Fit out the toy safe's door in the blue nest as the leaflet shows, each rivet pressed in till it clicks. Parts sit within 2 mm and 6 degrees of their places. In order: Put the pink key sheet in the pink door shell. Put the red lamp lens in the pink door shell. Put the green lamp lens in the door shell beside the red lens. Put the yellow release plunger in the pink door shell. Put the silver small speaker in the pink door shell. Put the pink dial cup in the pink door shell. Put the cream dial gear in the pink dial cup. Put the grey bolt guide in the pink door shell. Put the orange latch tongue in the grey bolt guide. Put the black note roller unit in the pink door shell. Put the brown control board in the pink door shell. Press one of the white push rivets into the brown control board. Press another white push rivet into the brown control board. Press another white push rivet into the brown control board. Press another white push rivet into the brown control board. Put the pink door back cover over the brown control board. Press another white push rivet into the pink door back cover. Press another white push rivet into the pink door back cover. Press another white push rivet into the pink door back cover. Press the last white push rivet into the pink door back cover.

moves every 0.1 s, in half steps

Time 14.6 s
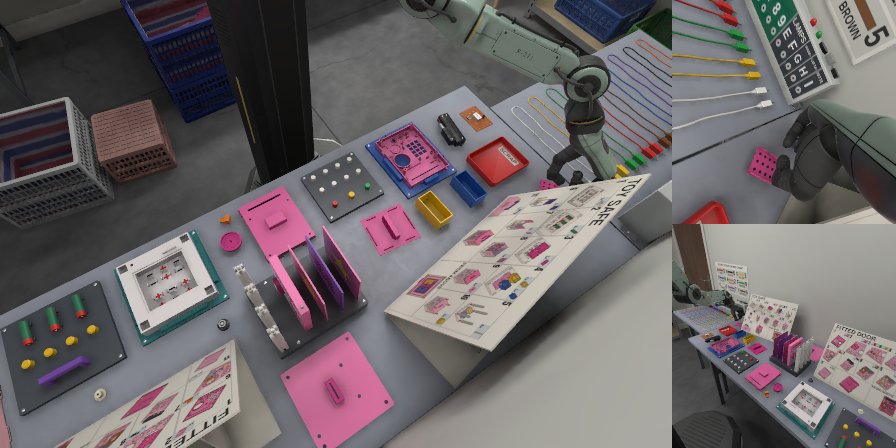C563 R636680365479596480585508448006t522538628i524574631m508552589r487549580e546599426

R493476489
hold
hold
hold
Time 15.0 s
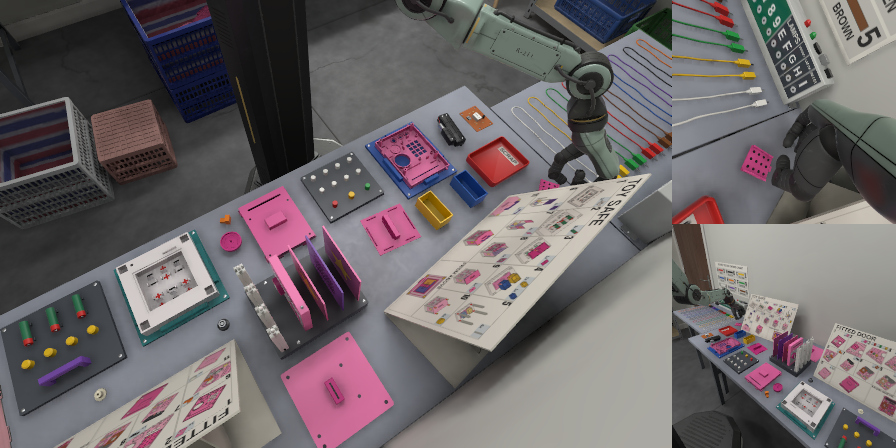C563 R635678364478596480585508448006t522538628i524574631m508552589r487549580e545600425

R493498502504500495500t500501500i500498500
R484496503509498490500i500498499
R473496504515496486500t501504499i501496499m500500498r500500498
R468494507519496481500t501500500i500499500m500500501r500500501
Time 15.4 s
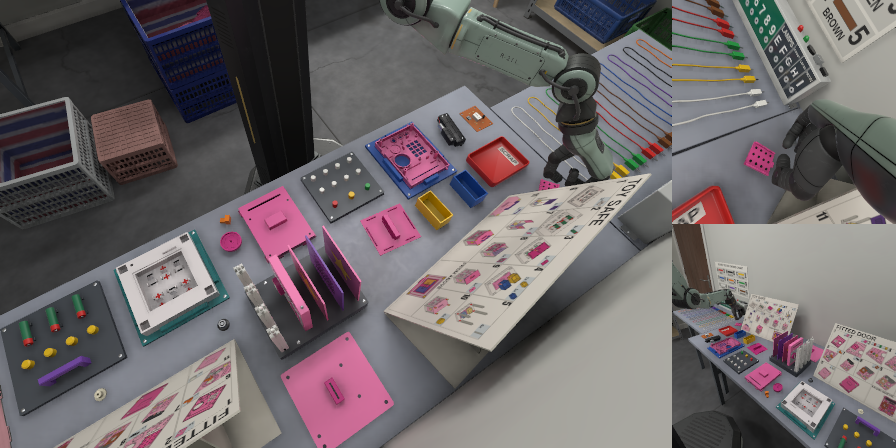C563 R632677366487598488586505450002t522541628i524571630m508552588r487549579e539603426

R467498506519496481500t500501500i500498500m499500500r500500499
R471502505518494483500t500499501i500501501m499500502r500500501
R482508505514496488500m500500501
R491512503508498494500
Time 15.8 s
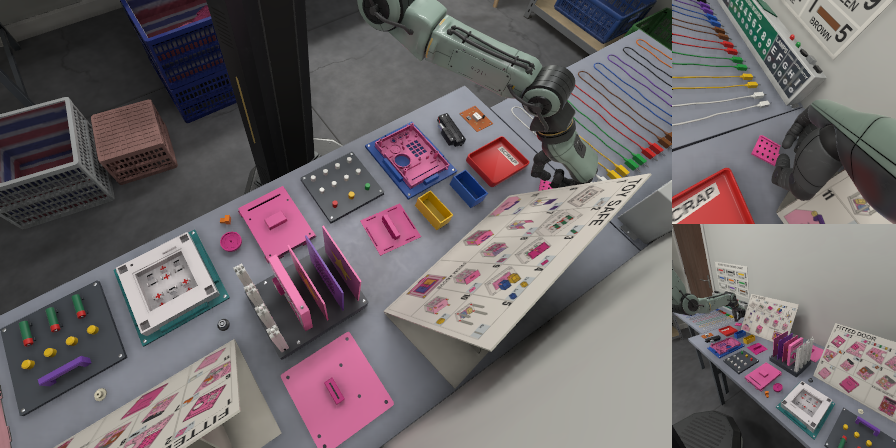C563 R627678368499600499588501453003t522540629i524572631m508552590r487549580e529607427

R496508501503500497500
hold
hold
R503508505
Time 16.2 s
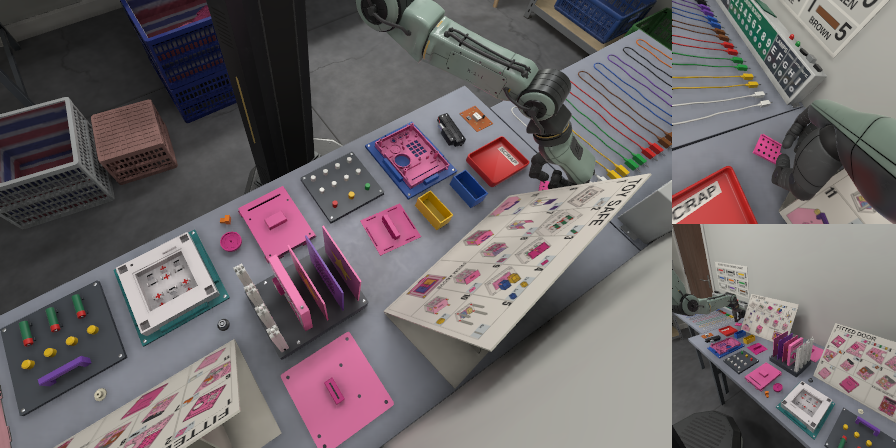C563 R627679368500600500588500453003t522540629i524572631m508552590r487549580e529607427

R504518508500498500500
R505528510
R505532510
R502530507
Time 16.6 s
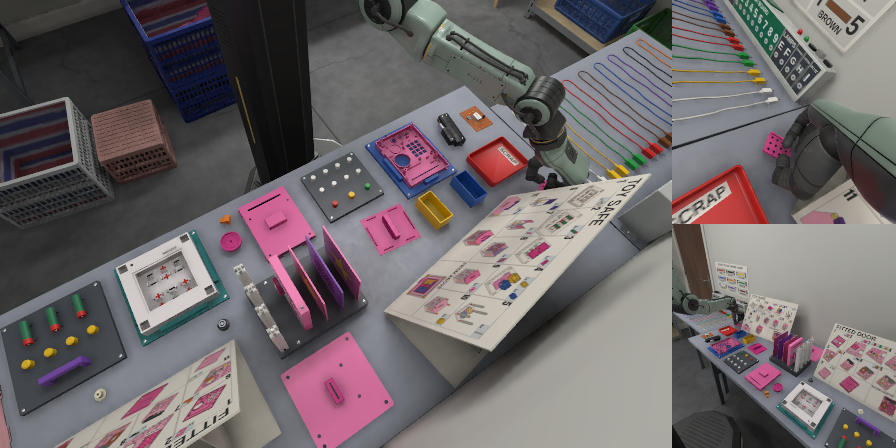C563 R628685370500600500589500454003t522540629i524572631m508552590r487549580e530607427

R501524503
R499518502
R499512502
R500508500
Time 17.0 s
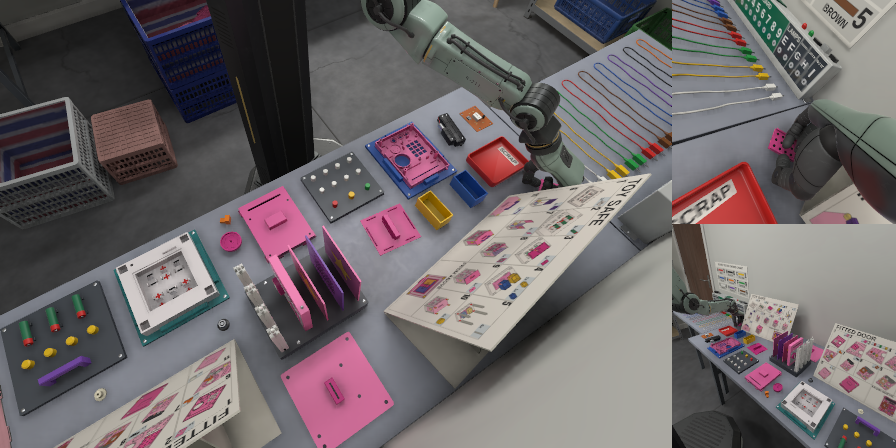C563 R628689370500600500589500454003t522540629i524572631m508552590r487549580e531606427

hold
Ri499501500
hold
Rt500502500i500498500
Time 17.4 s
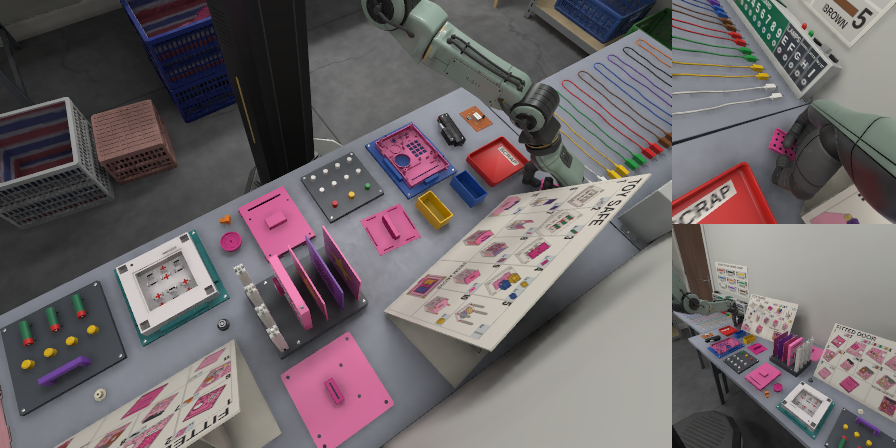C563 R628689370500600500589500454003t522540629i524572630m508552590r487549580e531606426

Rt500505500i501495500
Rt500505500
Rt500504500i501495500
Rt500503500i500495501
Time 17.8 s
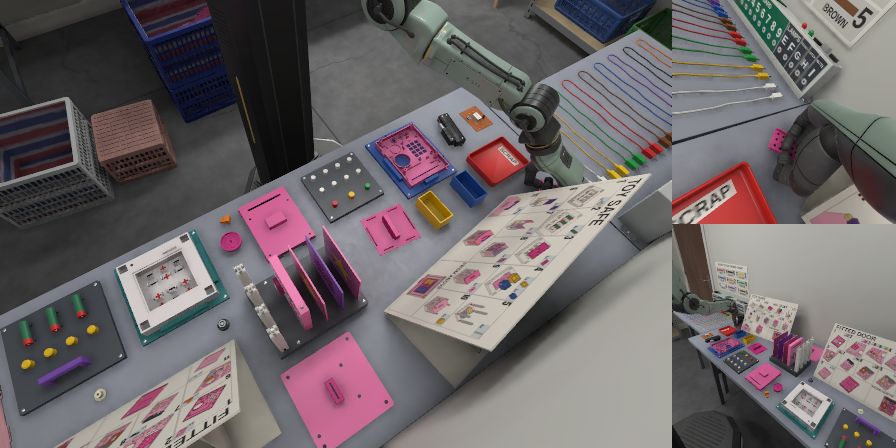C563 R628689370500600500589500454000t522545629i525566630m508552590r487549580e531606426

Rt500504500
Rt500500499i500500499m500500499
Rt500502498i500500498m500500497r500500498
Rm500499496r500500496
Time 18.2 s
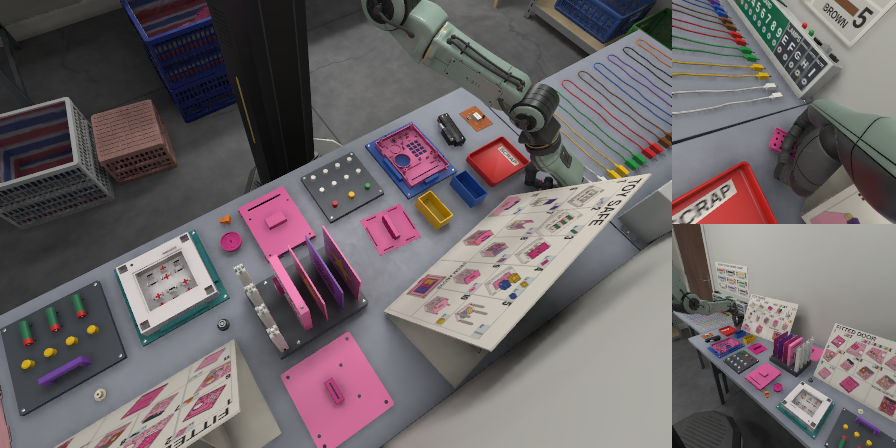C563 R628689370500600500589500454000t522547628i525565630m508552588r487549579e531606426

Rt501504498i501496499m500500496
Rm500500496r500500496
Rt501505498i501495498m500500496r500500497
Rm500500496r500500497
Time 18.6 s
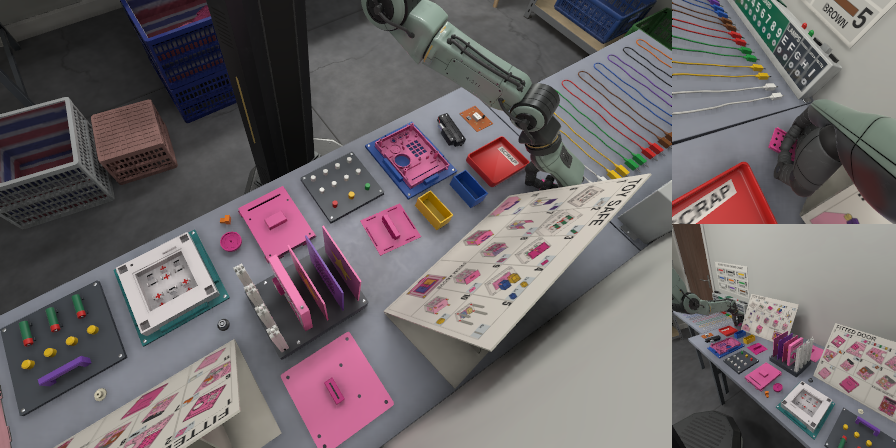C563 R628689370500600500589500454000t522547628i525564630m508552583r487549574e531606426

R500498500t501506498i501495497m500500496r500501497
R500490500m500500496r500501497
R497478501500498500500m500500497r500501497
R488464505500494500500i500494497m500501497r500501497
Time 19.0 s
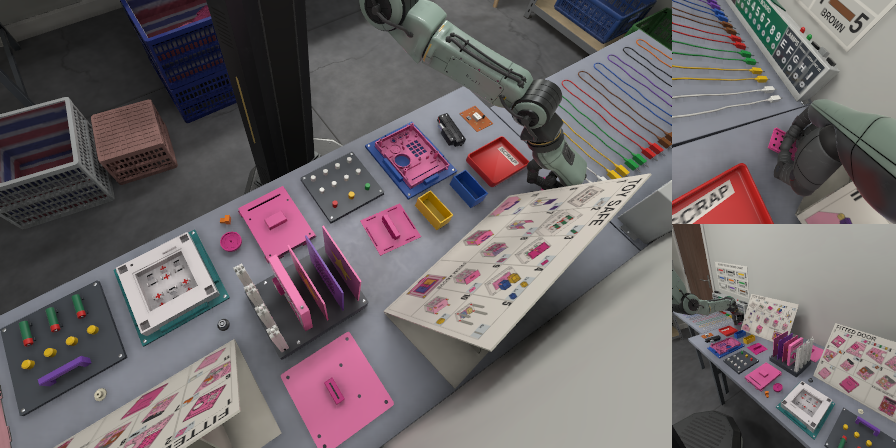C563 R627685370500600500589500455000t523547628i526564631m508552578r487550570e530607427

R472454508502490501500
R446458516502482501500
R423468524502474501500m500501499r500501499
R412480526502470501500
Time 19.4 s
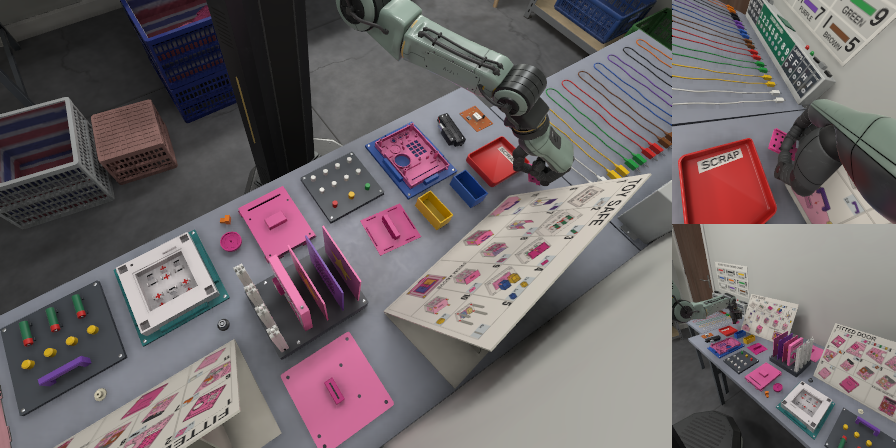C563 R614677375500600500595500469000t522547629i525564631m508554576r487551568e519611432

R409490527502468501500
R409494529501466503500
R409494529501466503500
R407494527503466503500
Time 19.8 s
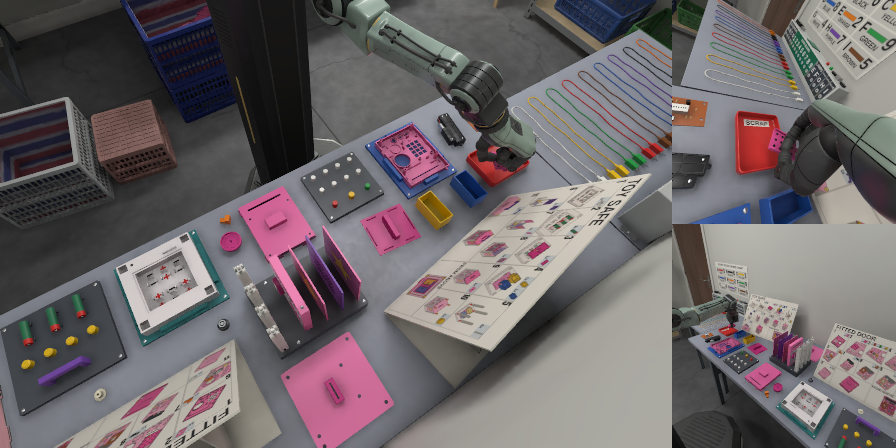C563 R594675381500600500600500495000t522547629i525564631m508554576r487551568e506614440

R407494529503468503500
R409494529503468503500
R407496529501466503500
R407496527501466503500
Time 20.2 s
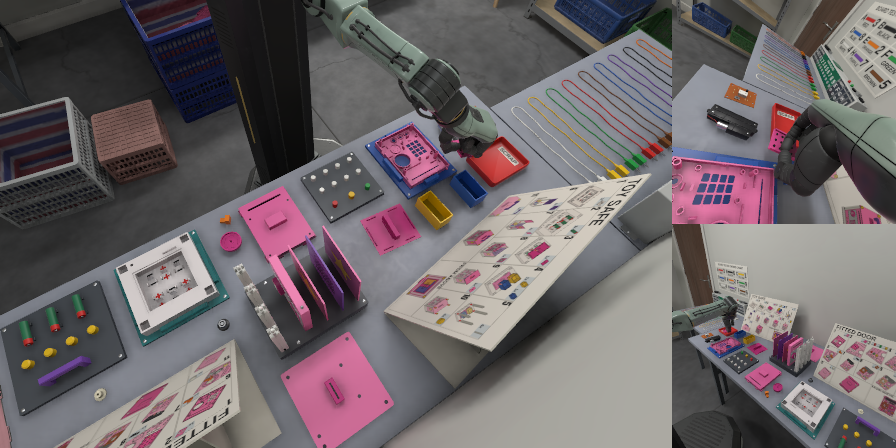C563 R573673388499600500598501520000t522547629i525564631m508554576r487551568e498615448

R409496527503468503500
R409504527503468503500
R414518525501470503500
R439534520501478503500
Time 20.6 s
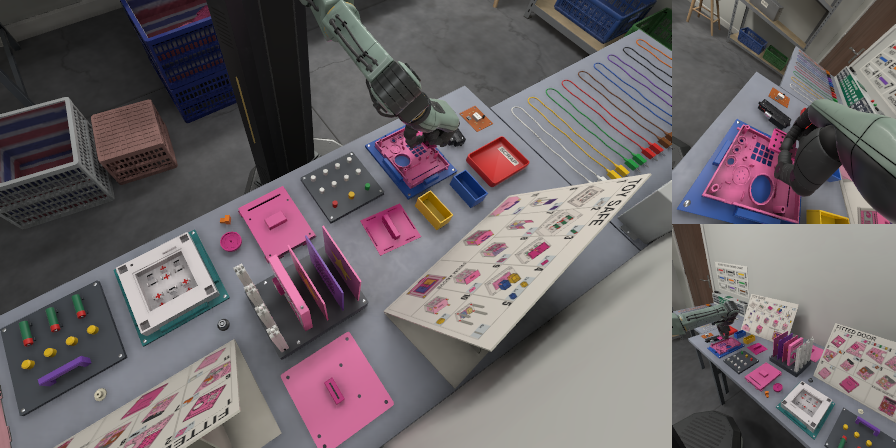C563 R554675394500600500591500541000t522547629i525564631m508554576r487551568e495615455

R467544512503486505500
R486538504
R496524499
R500512500
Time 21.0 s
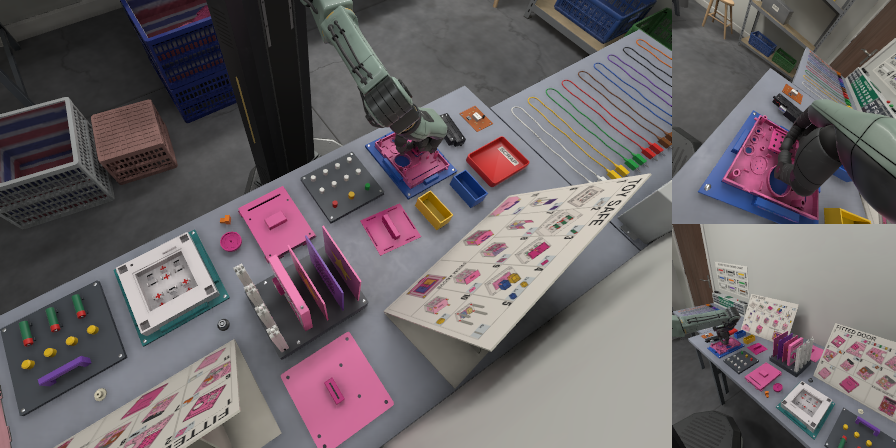C563 R551682395497600501589502545000t522547629i525564631m508554576r487551568e495615455

hold
hold
hold
hold
R500502500504502499500
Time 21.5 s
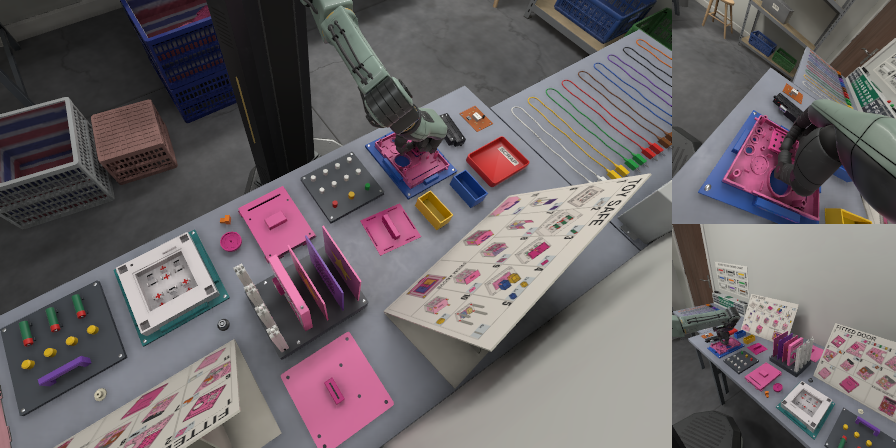C563 R551683395497600501589502545000t522547629i525564631m508554576r487551568e495615455

R500502500506504500500i501493496
R501502498506504500500
R501502498506504500500
R501504498506502500500
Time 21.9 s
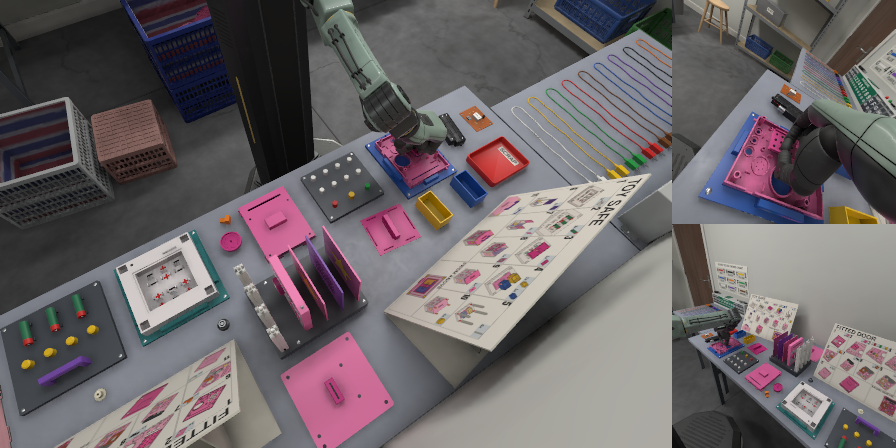C563 R551683395498600506591499542000t522547629i525564631m508554576r487551568e496615453

R502506501504502499500
R502506501
R499504502
hold
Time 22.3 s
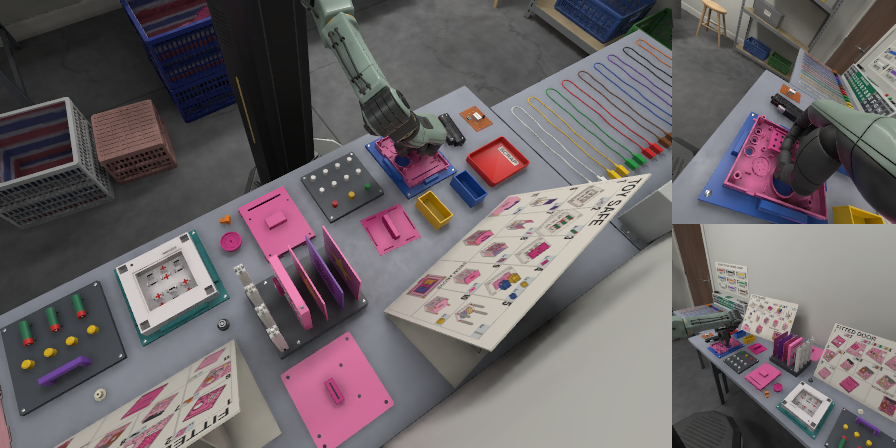C563 R552684396498600508591498542000t522547629i525564631m508554576r487551568e496615452

hold
hold
R501502498
R501504498503500499500
R500506500
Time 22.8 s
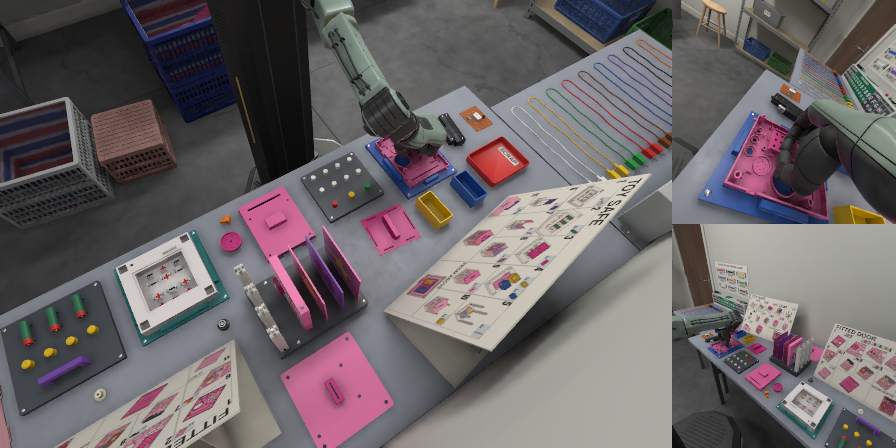C563 R552685396498600509591498542000t522547629i525564631m508554576r487551568e496615452

R500506500
R500506500
hold
R500504500
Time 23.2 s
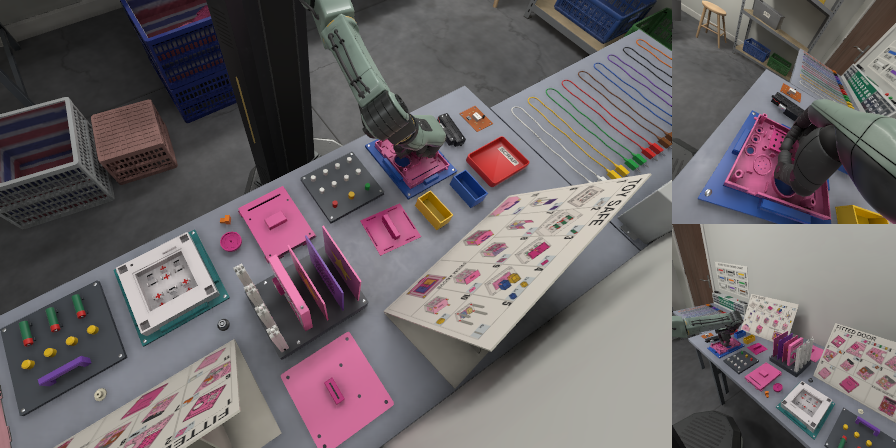C563 R552686396499600509591497541000t522547629i525564631m508554576r487551568e496615452

hold
hold
R500502500t501502499i501496498
R500500500t499500500i500499500
R500498500t500499500i500501500
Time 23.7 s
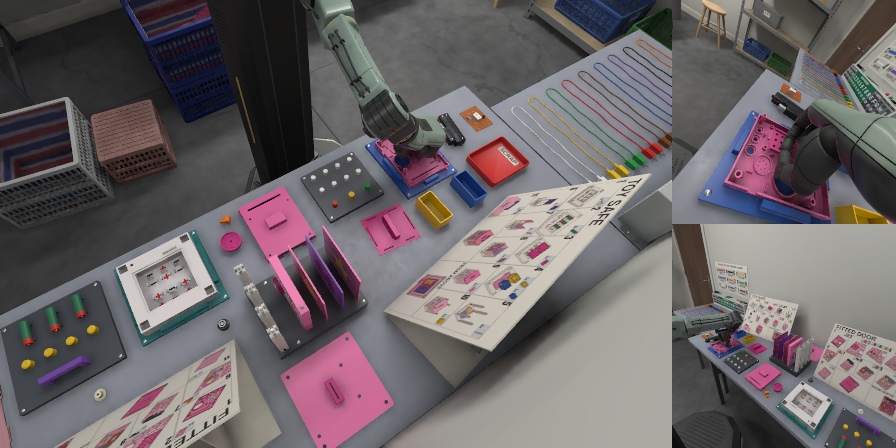C563 R552686396498600509591498541000t522547629i525564631m508554576r487551568e496615452

R500496500t500499500
R500490500t500497500i499504500m500500502r500499502
R500484500t500494500i499507500m500499507r500499506
R501478498t500491500i499509500r500497508
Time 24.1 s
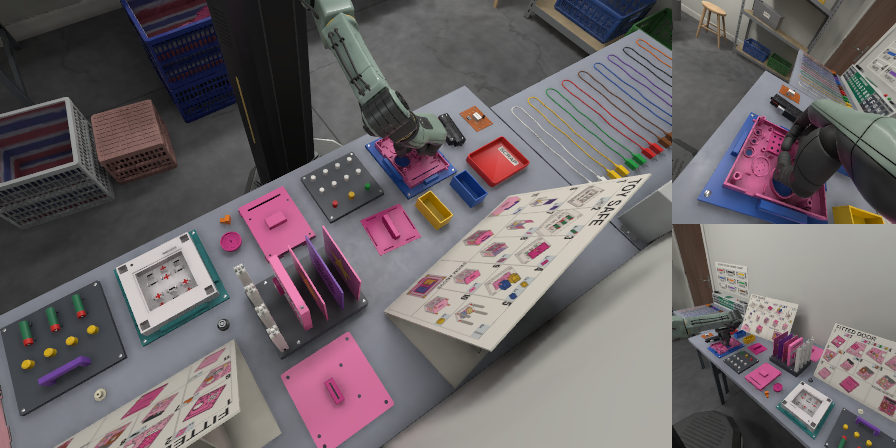C563 R552683395499600509591497541000t522544629i524568631m508553578r487550570e496615452

R501474498t500494500m500500507r500498508
R505472491m500500503r500499506
R507472483m500499506
R509474480
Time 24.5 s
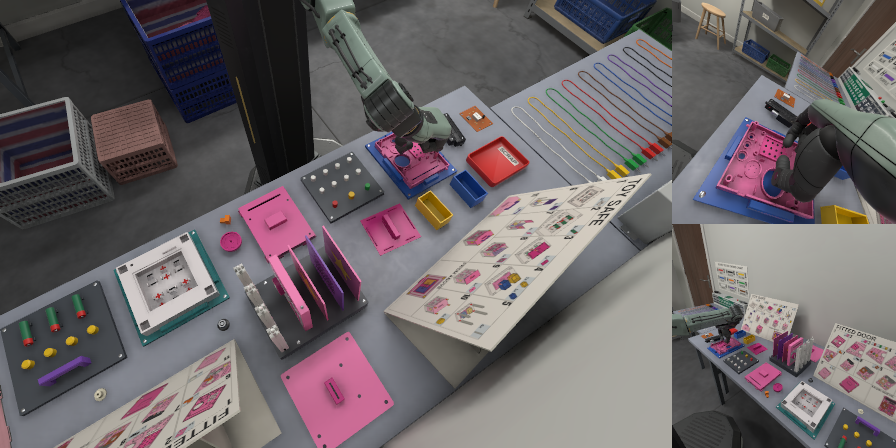C563 R553677394499600509591497542007t522538629i524574631m508553586r487548579e497615451

R508480482r500500501
R506490489
hold
hold
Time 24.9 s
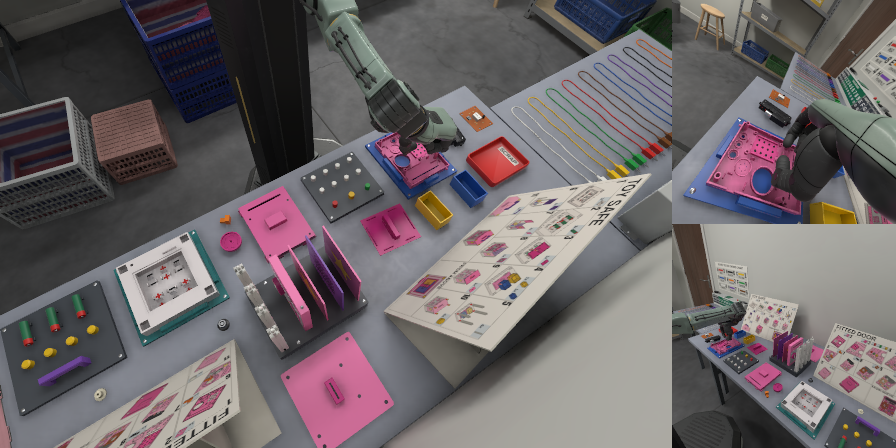C563 R554675391499600509591497542006t522538629i524575631m508552589r487548580e498615448

hold
R485500489500508500500
R468500477497514501500
R450498465496522501500
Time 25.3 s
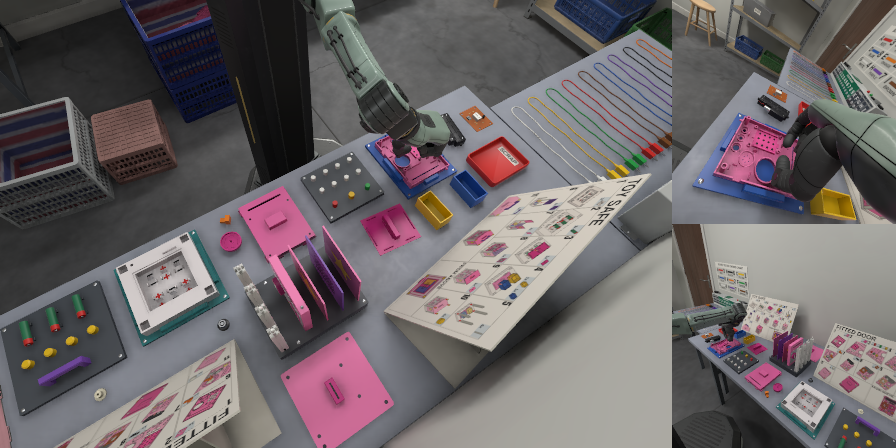C563 R549675387499600508594498534006t522538629i524575631m508552589r487548580e497615449

R435498454496528501500
R424498448496532501500
R419500445496536501500
R417500439495536503500
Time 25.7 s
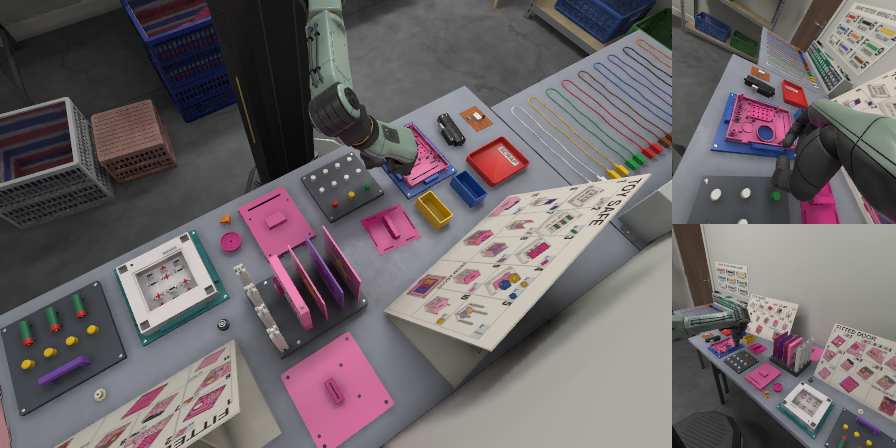C563 R532674376502600506600498509006t522538629i524575631m508552589r487548580e497615451

R417498439494536504500
R417500439494536504500
R418504442494536504500
R425512446496534505500
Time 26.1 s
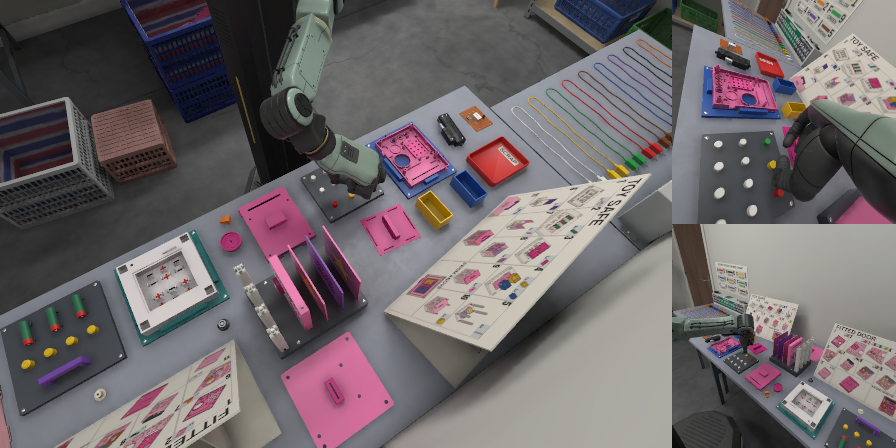C563 R513675363501600502598499481006t522538629i524575631m508552589r487548580e497615447

R436520452497528503500
R456530467497518503500
R476534482497510503500
R492530493
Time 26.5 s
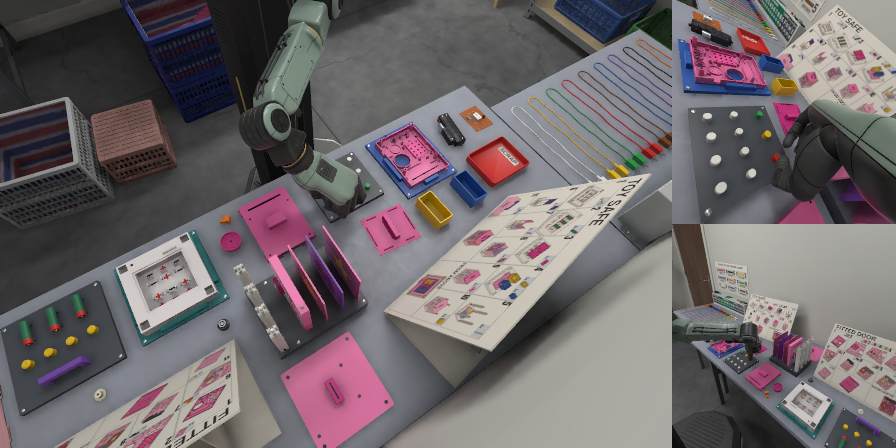C563 R504681356501600501595500469006t522538629i524575631m508552589r487548580e496615443

R498524499
R500518500
R500512500
R500506500
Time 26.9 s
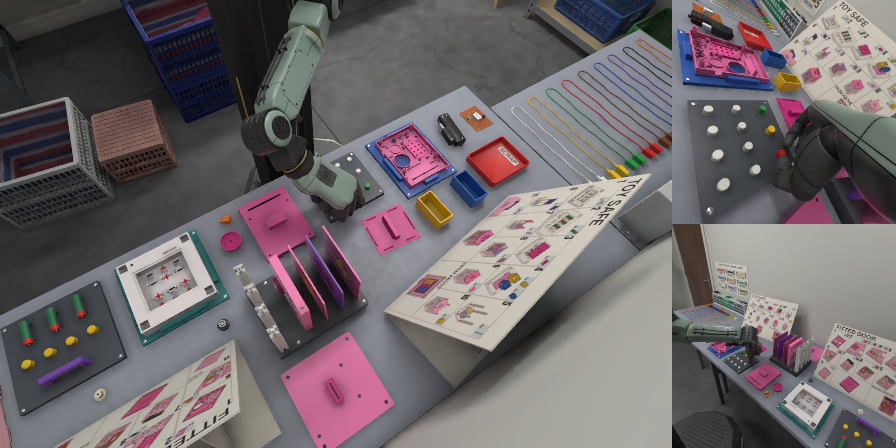C563 R504685356500600500595500469006t522538629i524575631m508552589r487548580e495615443

hold
hold
hold
Rt500503500i500496500
Rt501505500i501494500
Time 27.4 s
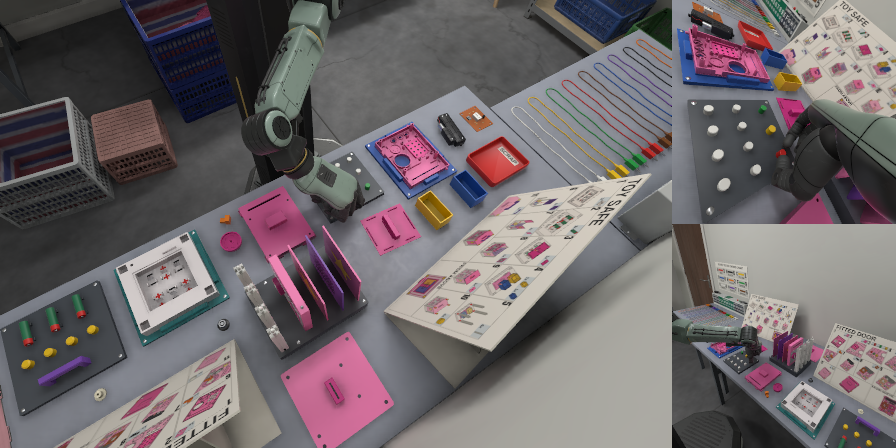C563 R504685356500600500595500469004t522539629i524573631m508552589r487548580e495615443

hold
Rt500503500i501494499
Rt500503500i501494500
Rt500499499i500499499
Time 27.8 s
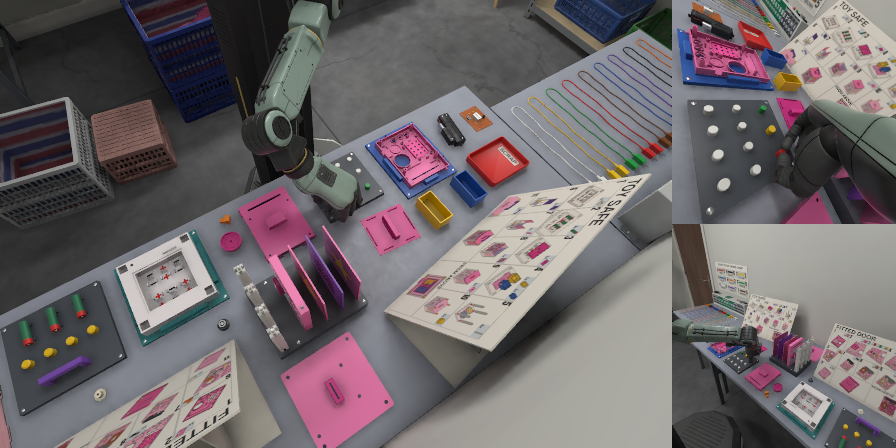C563 R504685356500600500595500469000t522542629i525567632m508552589r487548580e495615443

Rt500502498i500497498m500500498r500500498
Ri500498497m500500497r500500496
Rt501504499i501496499m500500496
Rm500500496r500500496
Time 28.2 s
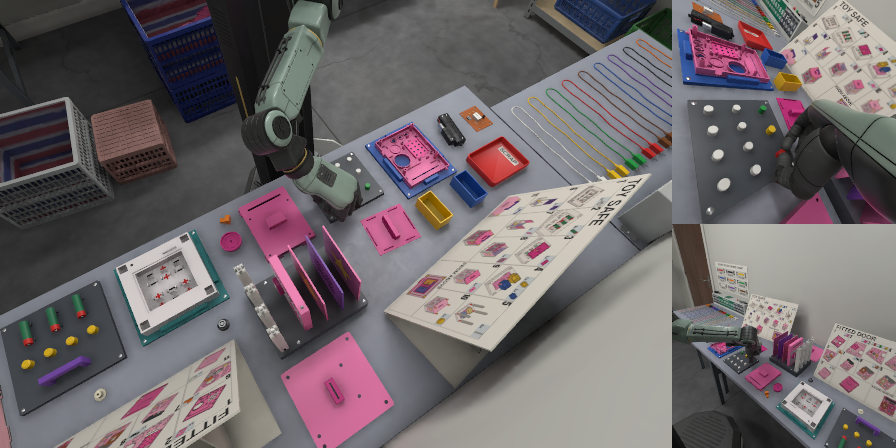C563 R504685356500600500595500469000t522542628i525567630m508552585r487548576e495615443

Rt501504499i501496499m500500496
Rt500505498i500496498m500500496r500500497
Rt501506497i501495497m500500496r500501497
R500496500
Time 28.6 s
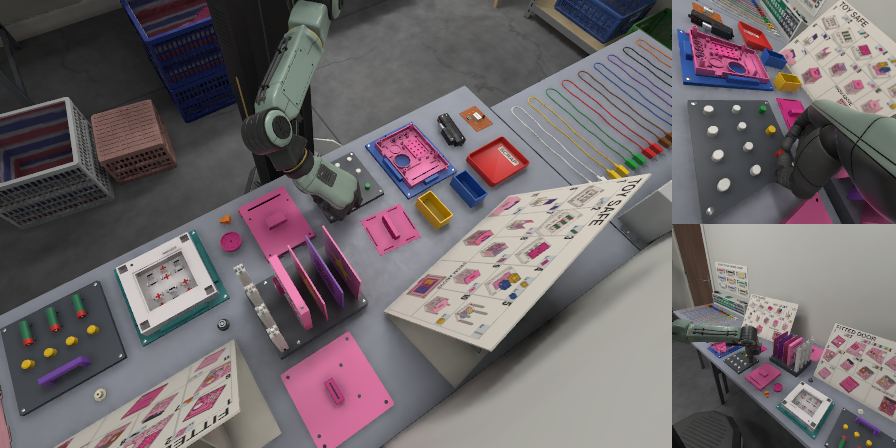C563 R504685356500600500595500469000t522542628i525566631m508552580r487549572e495615443

R500486500t501507497i501494497m500501497r500501497
R506470500
R517454499500502500500m500501497r500501497
R537446497
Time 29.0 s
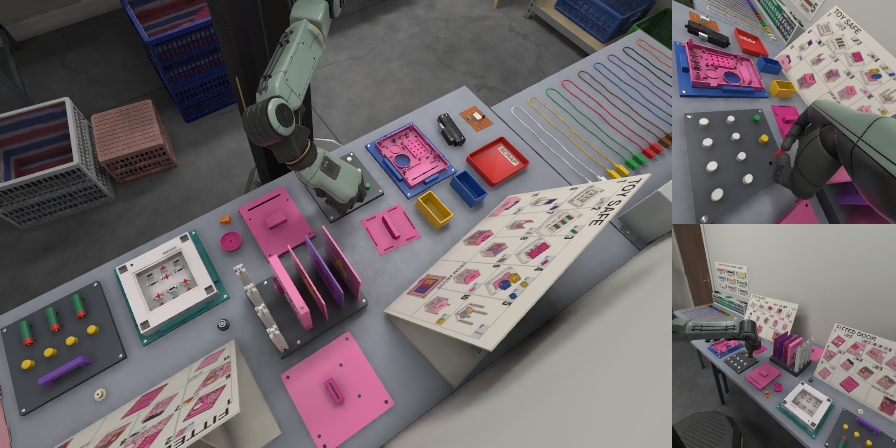C563 R507677356500600500595500468000t522542629i525566631m508553577r487550569e496615444

R556440495500504500500
R570440493m500501499r500501499
R578444494501504498500
R578448494501506498500
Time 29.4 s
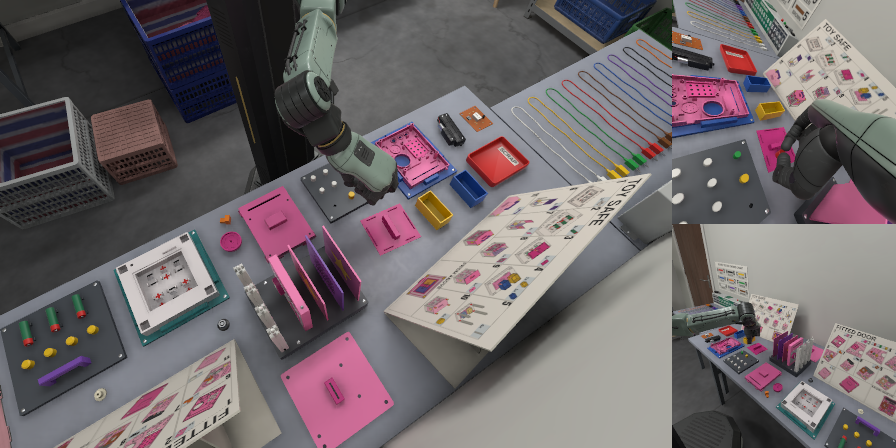C563 R523664355499600500594501465000t522542629i525566631m508554576r487551567e497615446

R576450493501506498500
R565456494501504498500
R552466496501502498500
R533478496501502498500
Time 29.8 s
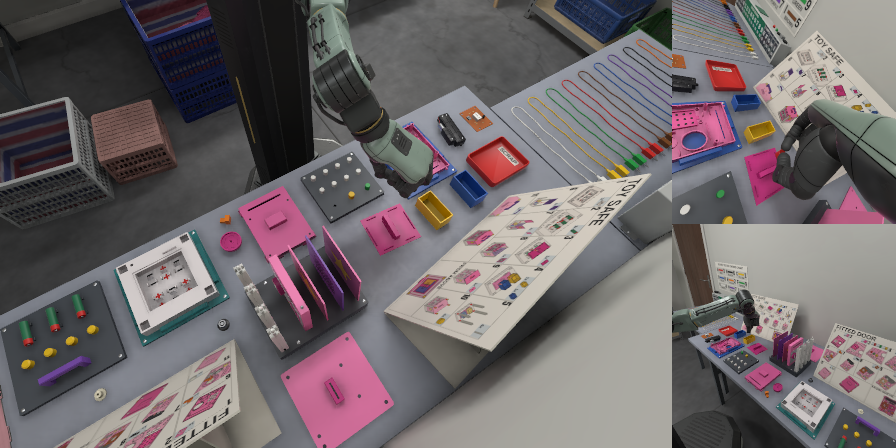C563 R536655353499600501593501462000t522542629i525566631m508554576r487551567e498615444

R513490498
R502498501
hold
hold
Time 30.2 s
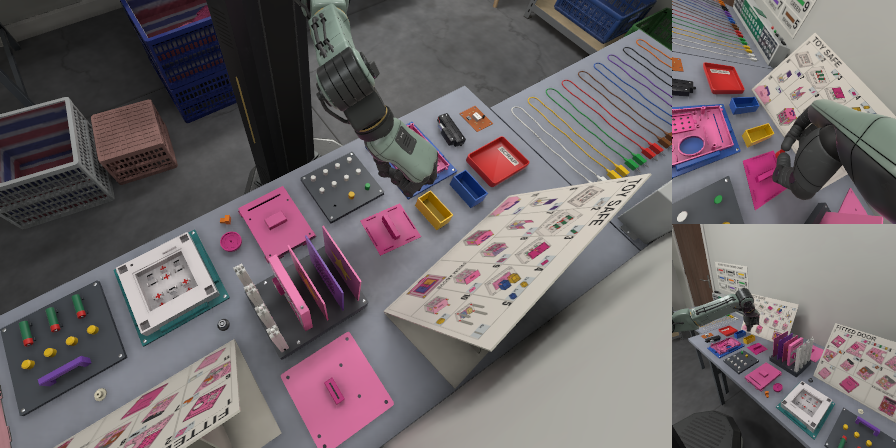C563 R537654353499600501592501462000t522542629i525566631m508554576r487551567e498615443

B497500502
B489500509
B478500518
B468499527
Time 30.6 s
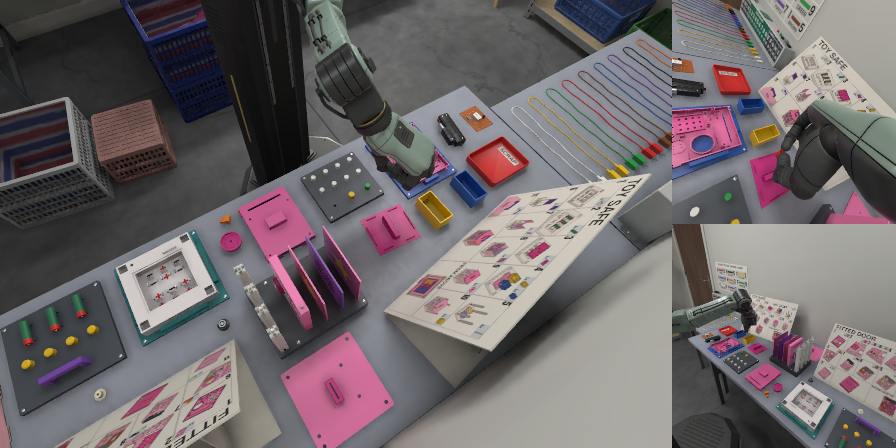C563 R536655359499600501594501465000t522542629i525566631m508554576r487551567e494615446

R496496505 B459499535
R499498504 B451498539
B447498543
B445498544
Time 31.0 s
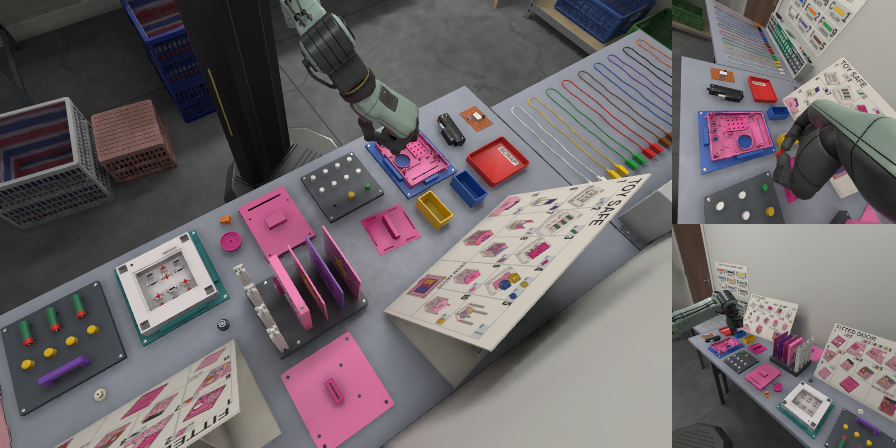C563 R530654379499600500597501477000t522542629i525566631m508554576r487551567e479615460

B445498544
B449498542
B455498537
B462499530
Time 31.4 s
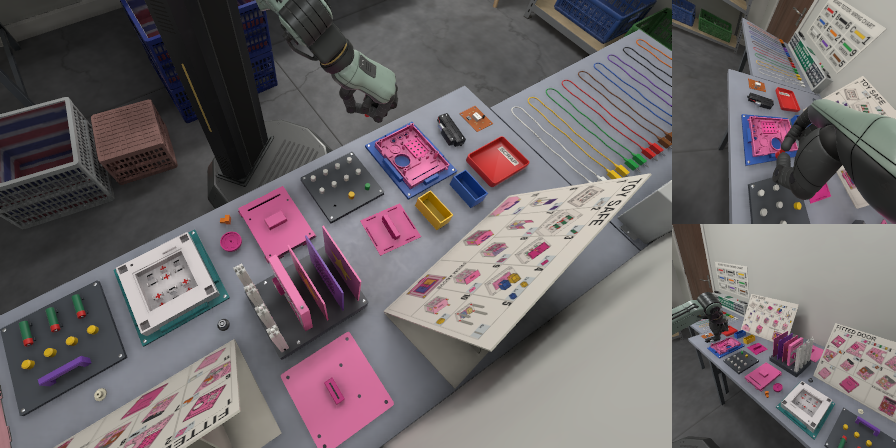C563 R521654398500600500599500490000t522542629i525566631m508554576r487551567e460615472

B472499521
B483499514
R502502497 B493500505
hold
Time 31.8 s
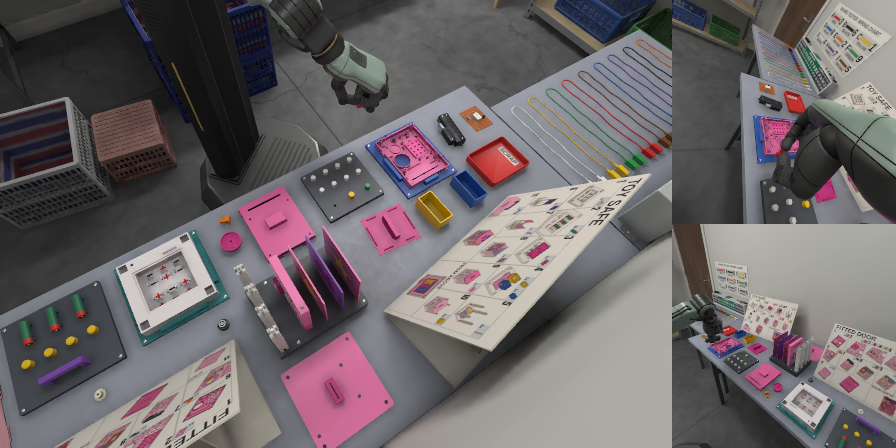C563 R518654403500600500600500493000t522542629i525566631m508554576r487551567e453615476

hold
hold
hold
hold
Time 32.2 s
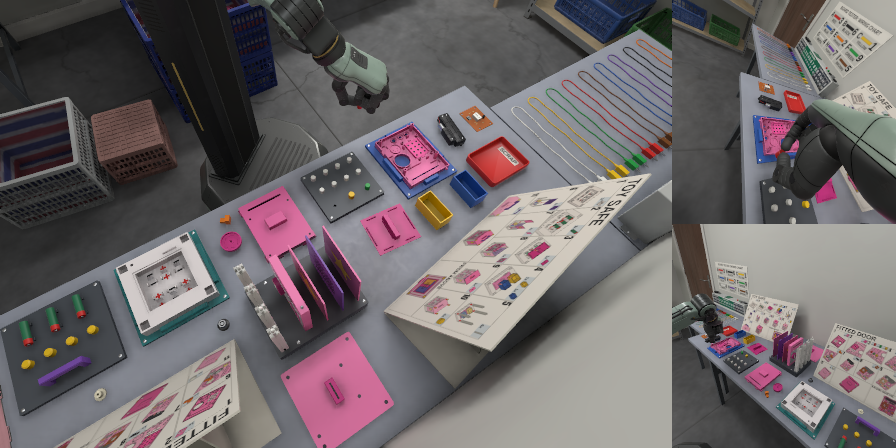C563 R518654403499600500600501493000t522542629i525566631m508554576r487551567e453615476

R500504500
R501518498e500518500
R500536500e500536500
R500546500e499544502
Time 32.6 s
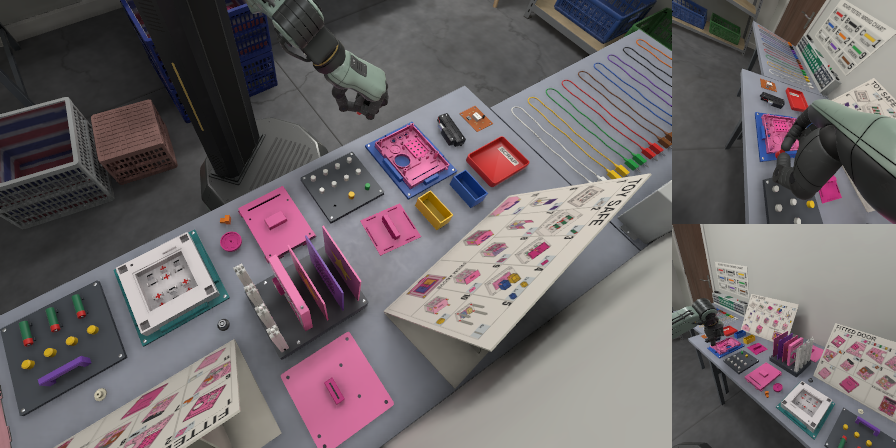C563 R518660403499600500600501493000t522542629i525566631m508554576r487551567e453619476

R500548500e499542502
R500546500e499540502
R500542500e499540502
R500538500e500540500
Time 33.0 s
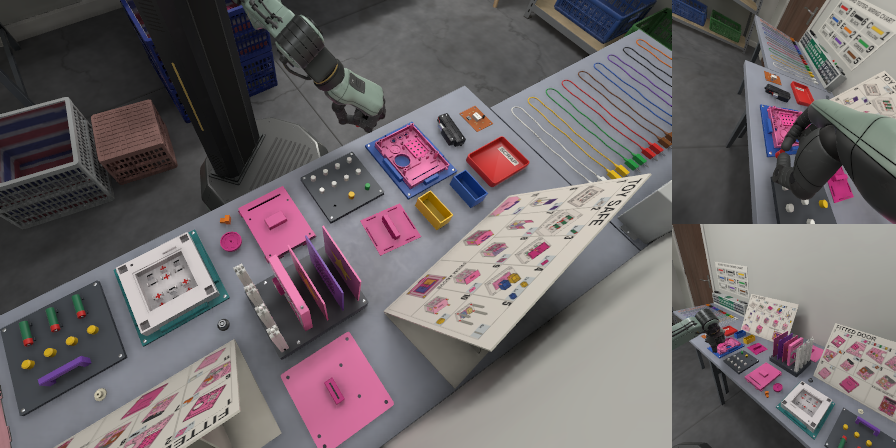C563 R518670403499600500600501493000t522542629i525566631m508554576r487551567e453628476

R500534500e500540500
R500522500e501536498
hold
hold
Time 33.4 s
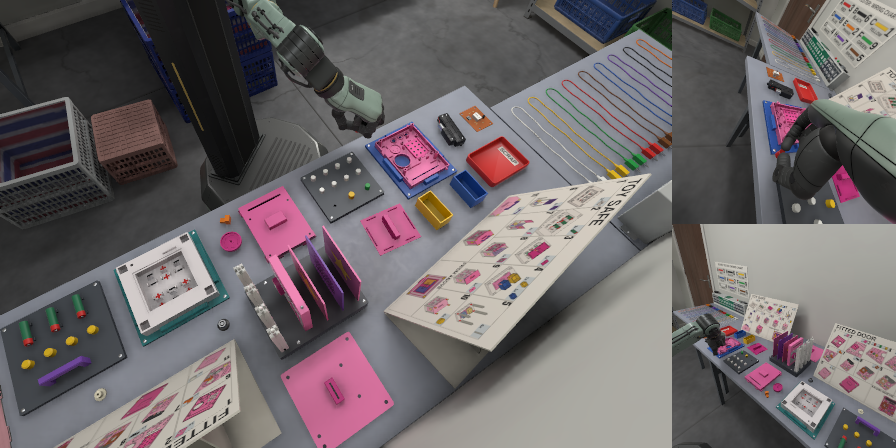C563 R518674403499600500600501493000t522542629i525566631m508554576r487551567e453635476

hold
hold
hold
R519498504
R538494508500502500500
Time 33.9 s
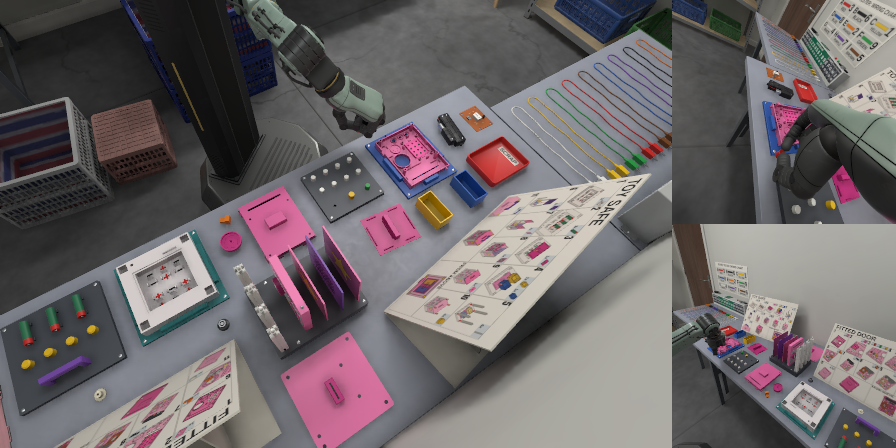C563 R520674403499600501600501493000t522542629i525566631m508554576r487551567e453635476

R560492509500504500500
R579490514500506500500
R594490517500506500500
R597494520500506497500
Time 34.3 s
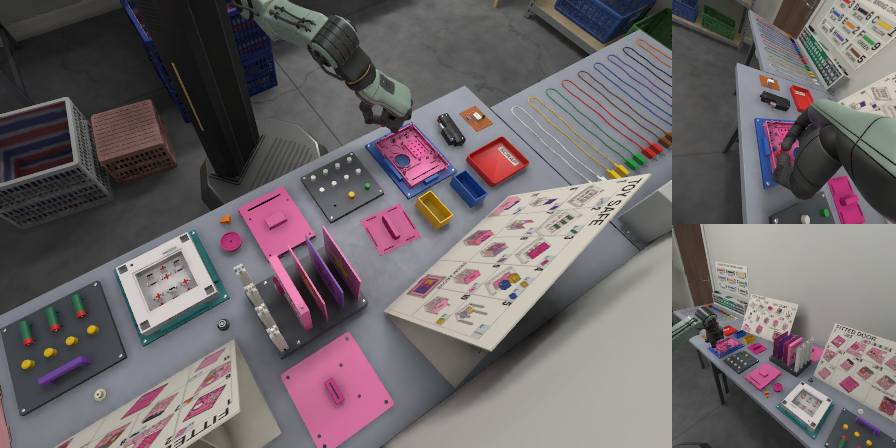C563 R537672406498600501599502489000t522542629i525566631m508554576r487551567e458634471

R583504516500506497500
R562516511
R532522507500502497500
R509520502
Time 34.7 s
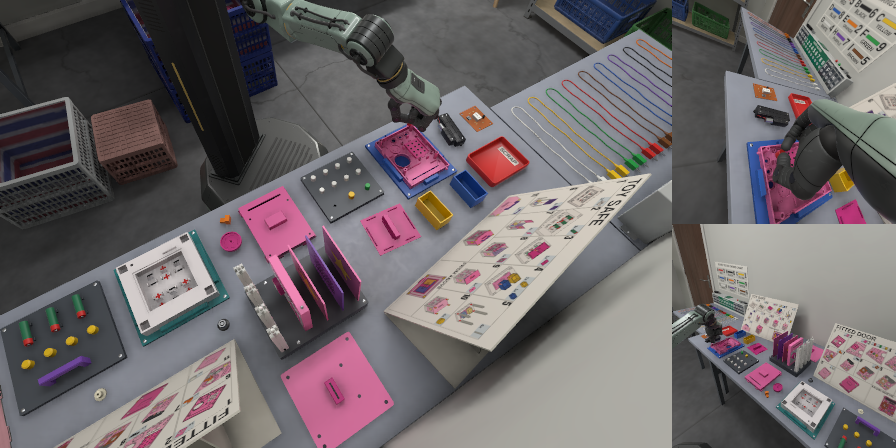C563 R551675408499600501599501486000t522542629i525566631m508554576r487551567e463633468

R500512500
hold
hold
R497502500502500501500
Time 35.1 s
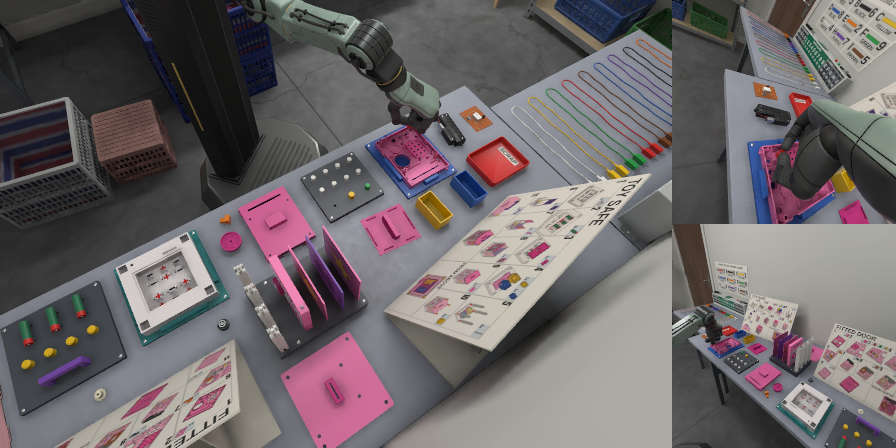C563 R551676408500600501599501486000t522542629i525566631m508554576r487551567e462633469

R496506502503502502500
R499508502503502502500
R499512502503500502500
R499516502
